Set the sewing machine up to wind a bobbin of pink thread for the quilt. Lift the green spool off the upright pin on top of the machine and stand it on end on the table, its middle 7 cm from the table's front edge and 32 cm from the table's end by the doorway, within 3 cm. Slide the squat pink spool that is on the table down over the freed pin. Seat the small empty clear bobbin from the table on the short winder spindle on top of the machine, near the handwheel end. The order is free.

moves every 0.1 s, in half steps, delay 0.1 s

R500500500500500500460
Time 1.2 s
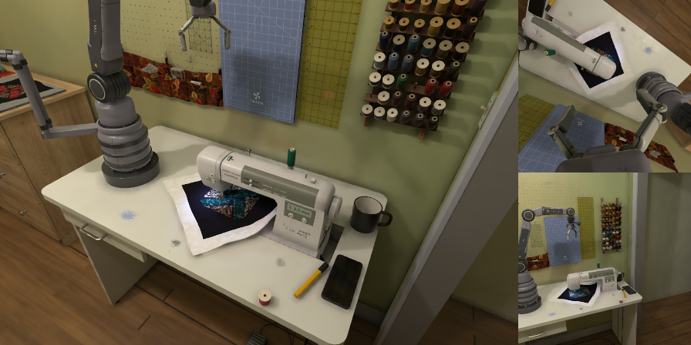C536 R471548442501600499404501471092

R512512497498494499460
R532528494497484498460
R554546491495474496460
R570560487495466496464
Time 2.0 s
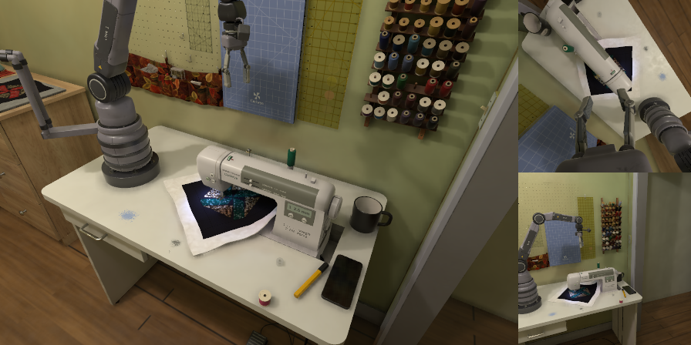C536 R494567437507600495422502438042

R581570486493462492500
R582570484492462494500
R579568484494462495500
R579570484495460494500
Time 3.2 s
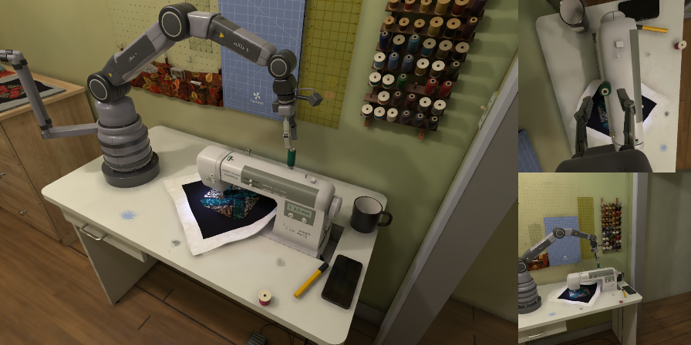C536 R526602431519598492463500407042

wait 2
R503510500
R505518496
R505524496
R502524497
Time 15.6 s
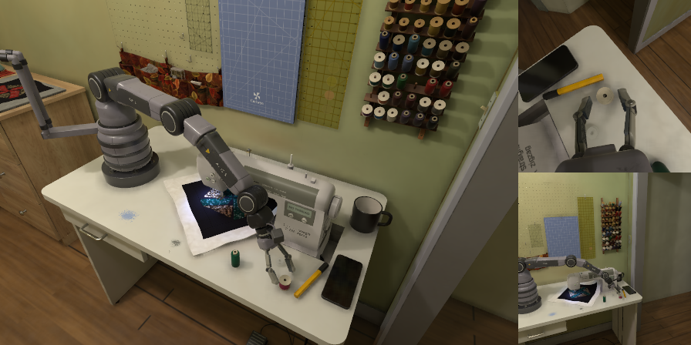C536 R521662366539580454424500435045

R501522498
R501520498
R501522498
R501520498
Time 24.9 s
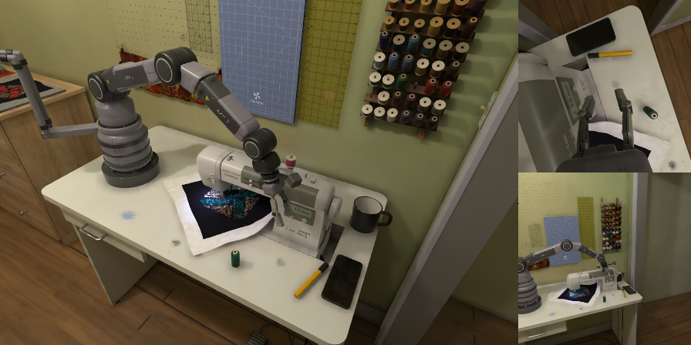C536 R521639388531593480444501417036

R496604472506510509500
R496598475504508508500
R496578482
R498552493500502503500
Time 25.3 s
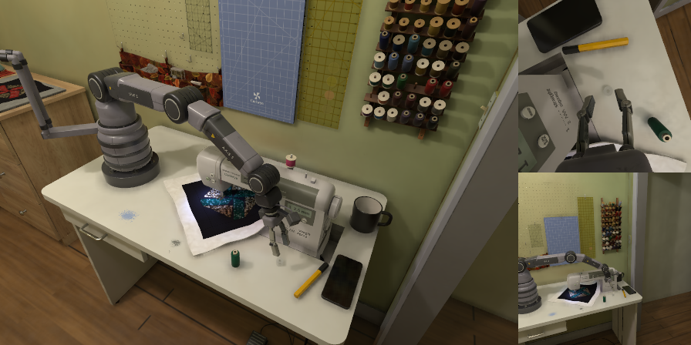C536 R520659383525595481440500420036

R501526498
R502512501
hold
R500500500
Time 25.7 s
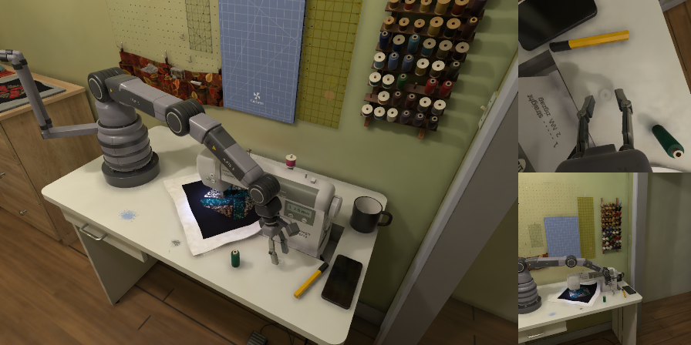C536 R520663382524595481439500421036

hold
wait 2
R501504498
R502510497
R501512498
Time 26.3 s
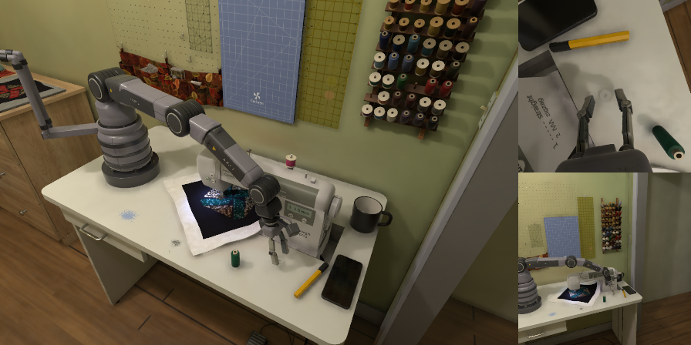C536 R520663382524595481439500421036

R501512498
R503512500
R500512500
R500512500
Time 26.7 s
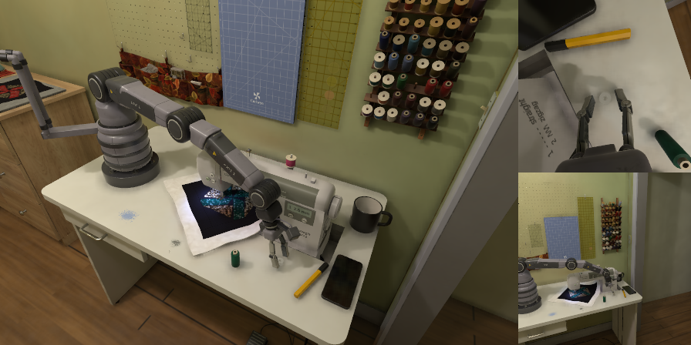C536 R520666382524595481439500421036

R500512500
R500510500
hold
R500502500
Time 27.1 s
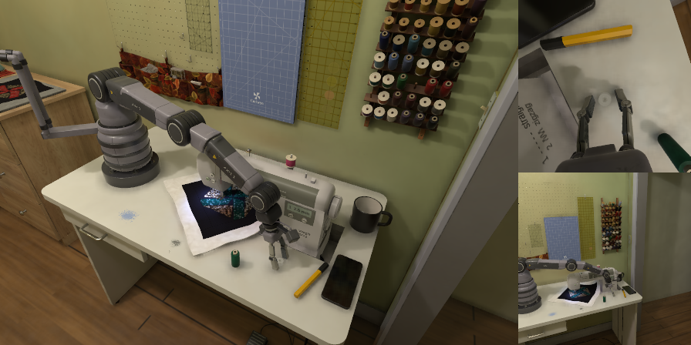C536 R520668382524595481439500421036

R501502498500500500465
hold
hold
R499500502
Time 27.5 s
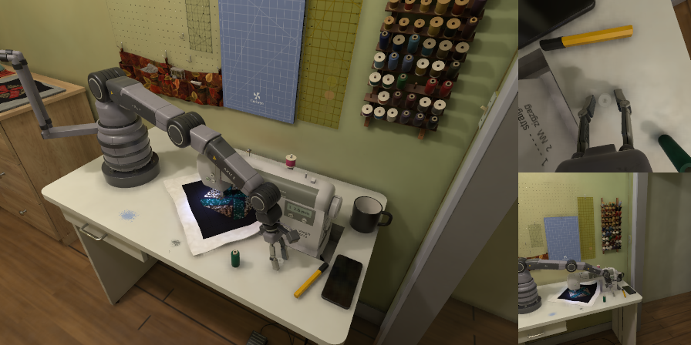C536 R520668382524595481439500421026

hold
hold
hold
hold
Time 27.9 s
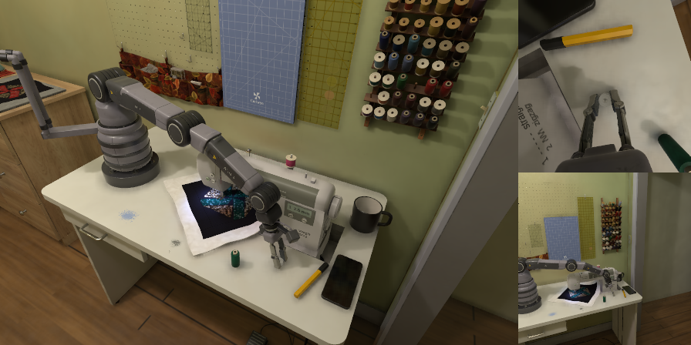C536 R520668382524595481439500421019

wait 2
R500476500
R502450501
R507418508500498497500
R510406517498494496500
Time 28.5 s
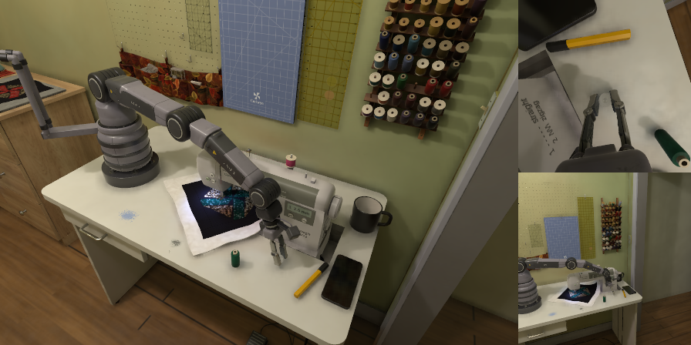C536 R520661382524595481439500421019

R510398520498492496500
R509400522498492496500
R512398521498492496500
R512400521498492496500
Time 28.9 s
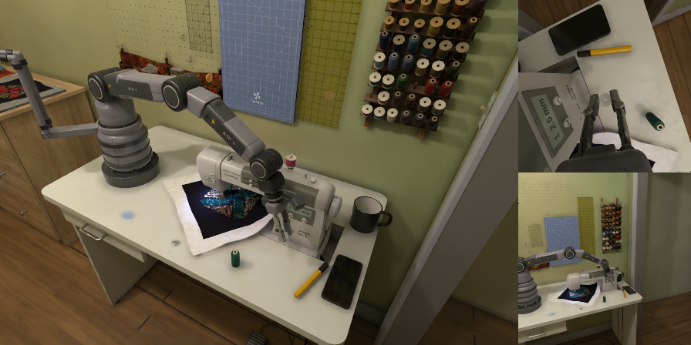C536 R523638387529594481444500417019

R512398521498492496500
R512402524497492498500
R516406532497492498500
R520414543498490496500
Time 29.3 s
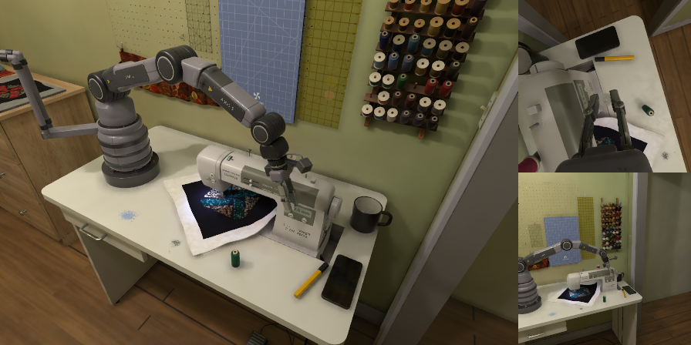C536 R525617393532593481449500414019

R530438563498490496500
R538464579498490496500
R542484584498492496500
R539496582498492496500
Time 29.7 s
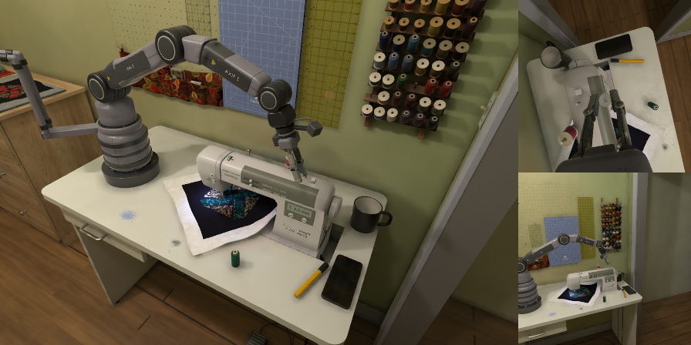C536 R533607408536591482455500411019

R526514555
R512526527
R504522505
R502510501
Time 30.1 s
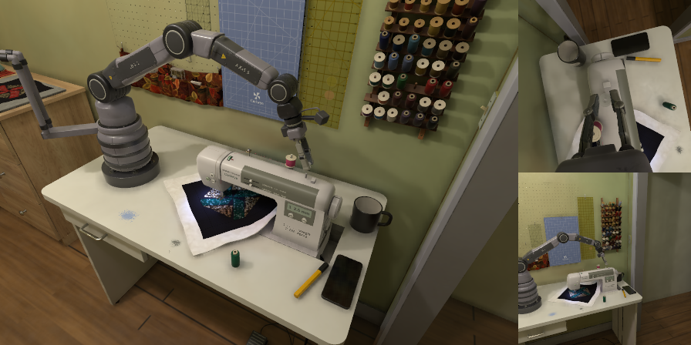C536 R536611415538591482457500410019

hold
hold
R500500500
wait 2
R497502500
R497506500
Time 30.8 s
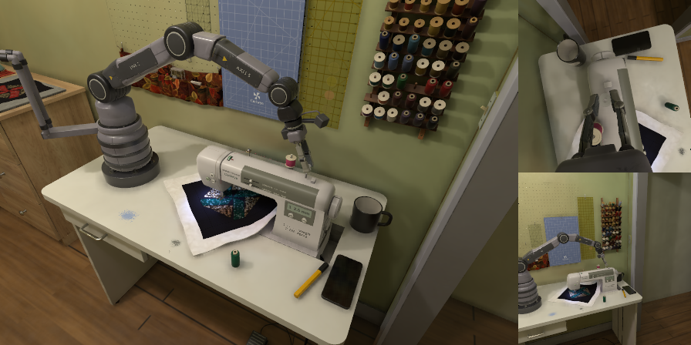C536 R536611415538591482457500410019

R497508500
R500510500
R500510500
R500510500
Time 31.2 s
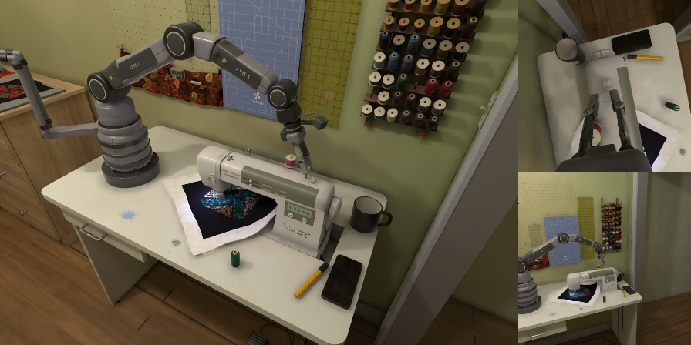C536 R536613415538591482457500410019

R500510500
R500508500
hold
R503504500
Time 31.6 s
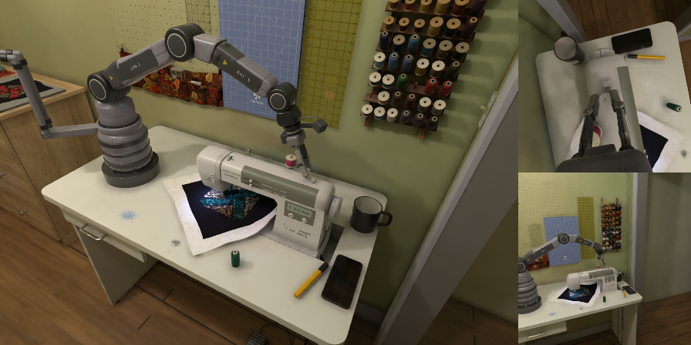C536 R536615415538591482457500410019

hold
R503504500
R504504498
R504504498500500503500
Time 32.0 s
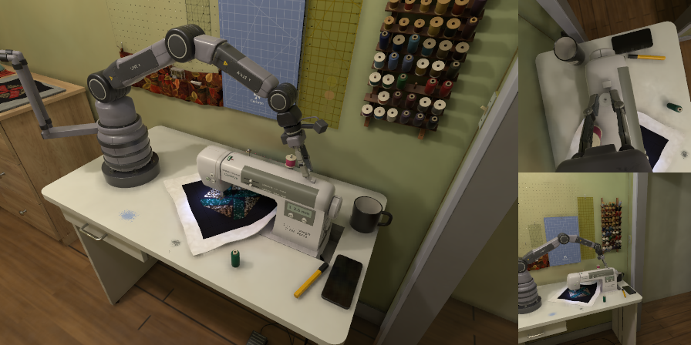C536 R537615415537591482457500410019

R504506498504500505500
R503508500504500508500
R503510500504500511500
R503514500506500512500
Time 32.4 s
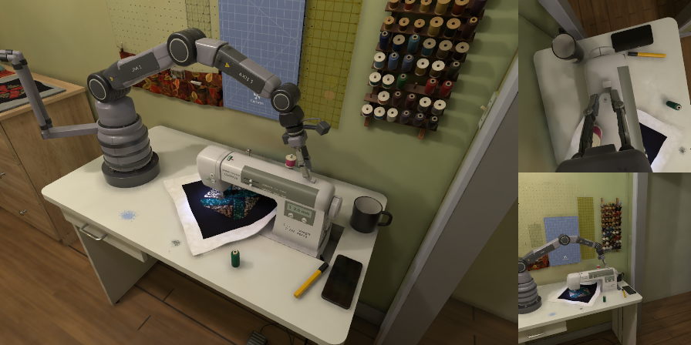C536 R537616415532594485457500410019

R501516498506500509500
R500518500
R500516500
R500518500
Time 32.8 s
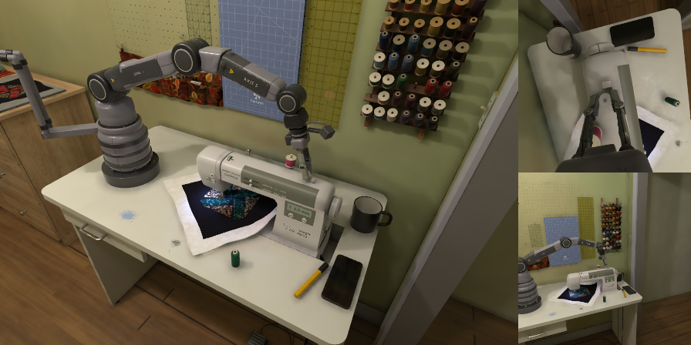C536 R537617415528595487457500410019

R500516500
R500514500
R500512500
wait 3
R500506500
R500502500500500500516
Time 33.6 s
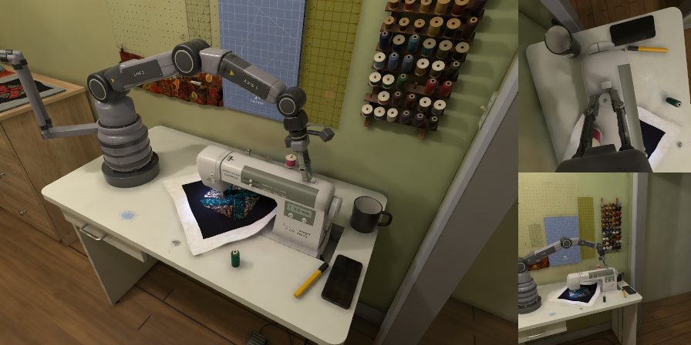C536 R537618415528595487457500410019

hold
hold
hold
R500498500
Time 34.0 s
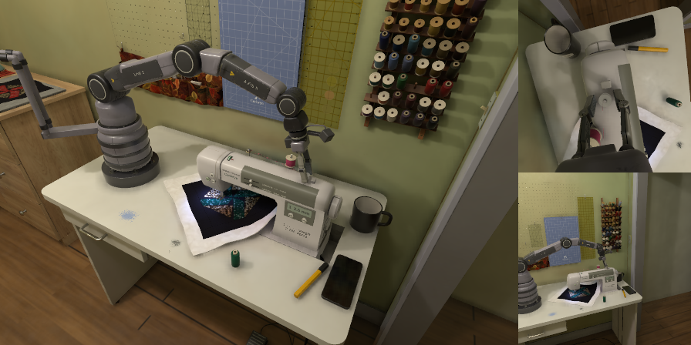C536 R537619415528595487457500410035

hold
R500494500
R500474500
R496446502500500500525
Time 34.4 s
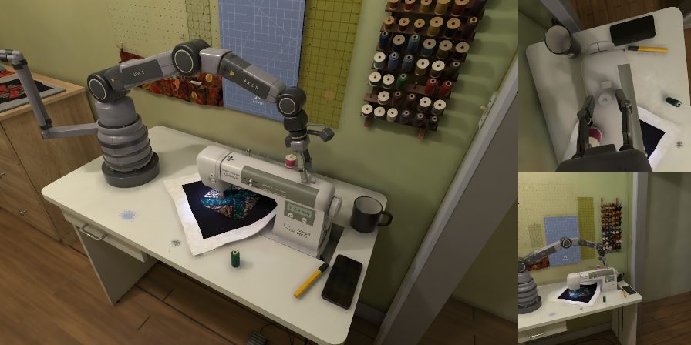C536 R537617415528595487457500410035

R485422506
R476412512
R473426512
R477450510
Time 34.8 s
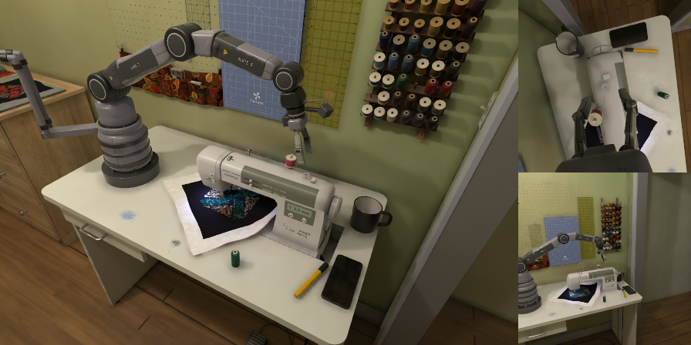C536 R532599417528595487457500410059

R488476506
R496492502
hold
hold
